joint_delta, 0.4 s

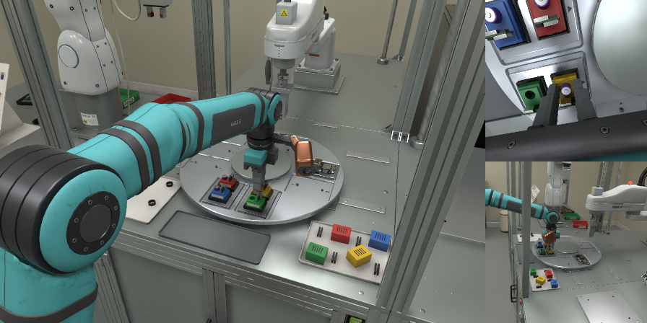R joints 27 17 88 0 75 84, 741 -349 72, 0 0 -100, 93 -37 0, 22. Base. Camera -47 -308 647, 84 0 -54, 0 -100 0

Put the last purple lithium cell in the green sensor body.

R466483482500535534500 B500500500
